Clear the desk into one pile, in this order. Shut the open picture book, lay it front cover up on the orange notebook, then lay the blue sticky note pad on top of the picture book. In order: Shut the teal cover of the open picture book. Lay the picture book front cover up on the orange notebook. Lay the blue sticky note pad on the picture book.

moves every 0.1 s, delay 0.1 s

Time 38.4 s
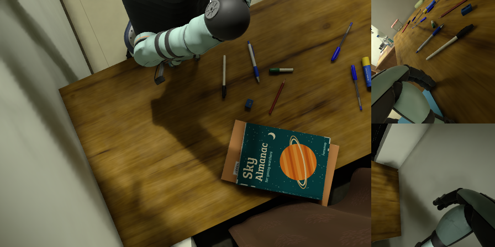C583 R438641338500600500464500407081t513490603i518589604m503590605e390608409 L496768331501600498406500466061t512498604i517425605m504424605e519669325

L497485509487483502500t500489500i500512500m500512500
L494490514484480503500t500489500i500510500m500512500
L492495517483480503500t500491500i500505500m500505500
L491498519483480503500t500497500i500504500m500505500
L490498519484480504500t500497500
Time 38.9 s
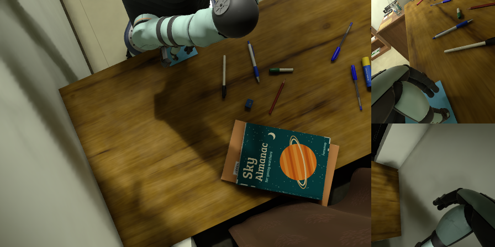C583 R439641338500600500464500407081t513490603i518589604m503590605e390608409 L494762336501596471422482440029t513482605i517440605m504439605e522665325

L490498519484479504500t501493498i500506499m500504499
L490499519483479503500t500499500i500501500m500501500
L491499519483479503500
L491499519484480504500
L490499518484480504500t500501500
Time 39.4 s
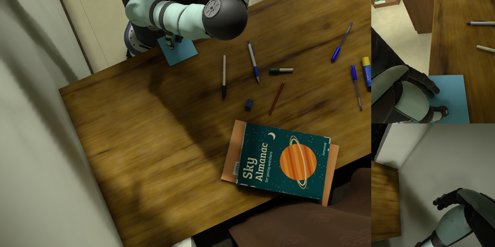C583 R438641338500600500464500407081t513490603i518589604m503590605e390608409 L488762345511582444450456425025t513479604i517442605m504442605e517670325

L490499518483479503500
L490500518483479503500
L489500518483480504500
L490499517483480504500
L490499517484479503500
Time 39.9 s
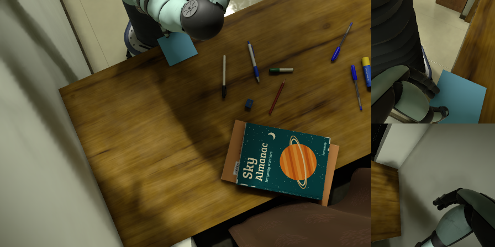C583 R438641338500600500464500407081t513490603i518589604m503590605e390608409 L483762354531563429483430431025t513480604i517442605m504442605e506676328

L491502515484479504500
L493505512483480504500
L494508509483480503500
L496512506483480503500
L498515503483480504500
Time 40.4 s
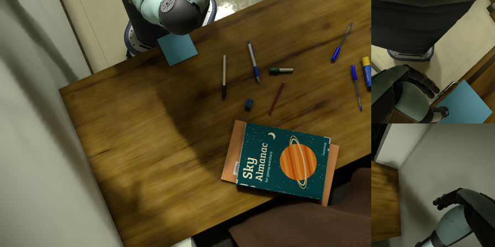C583 R438641338500600500464500407081t513490603i518589604m503590605e390608409 L479764360557542429510411455025t513480604i517442605m504442605e494684333

L499516500483480504500
L499513500487485503500
hold
L501500501499499501500
hold
